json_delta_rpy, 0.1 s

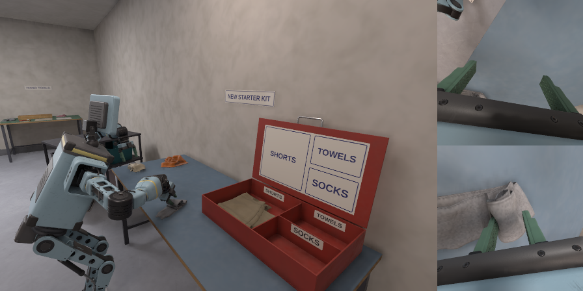R 485 -334 881, 48 27 -83, 69 47 55, 42. L 383 183 1032, 15 -28 -95, 88 47 1, 110. Base. Camera -19 -1481 1561, 58 78 -26, 80 -59 1

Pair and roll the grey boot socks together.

{"right": {"position": {"x": -0.1, "y": 0.2, "z": 4.6}, "rotation": {"roll": -1.8, "pitch": 2.9, "yaw": -0.3}, "grip": 0.41}}
